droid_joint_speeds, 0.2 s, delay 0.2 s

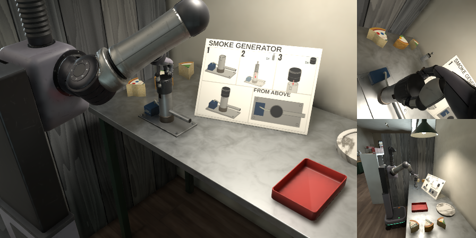R joints 129 39 47 129 62 51 -91, 450 -50 1020, 0 0 -100, 98 18 0, 50, tips 11 8 104, 21 71 105, 4 71 105, -9 36 47. Torso joints 832. Base. Camera -402 -821 1563, 65 55 -52, 62 -79 -5

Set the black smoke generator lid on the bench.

[0.35, 0.06, 0.12, -0.06, 0.60, 0.06, -0.41, 0.56, 0.000, 0.000, 0.000, 0.000, 0.000, 0.000, 0.000, 0.000, 0.000, 0.000, 0.000, 0.000, 0.000, 0.000, 0.000, 0.00]
